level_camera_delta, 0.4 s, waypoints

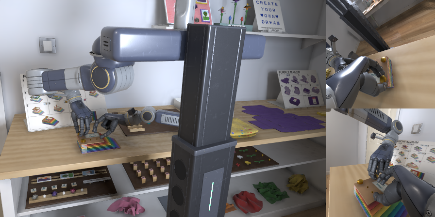R -256 487 1112, -61 74 -30, -76 -43 48, 29, tips 16 25 124, 23 69 125, 6 69 125, -10 40 66, -22 39 60. L -343 491 1119, -1 100 0, -76 0 65, 22, tips 16 -28 124, 24 -64 125, 6 -66 125, -10 -43 56, -22 -42 51. Base. Camera 556, 2 30 95, 100 -6 0

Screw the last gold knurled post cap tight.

R499507500501500499513t493487501i500500500m500500500l500500500 L499490499501404500508t499505500i500496500m500497500r500503509l501502508 B500500500
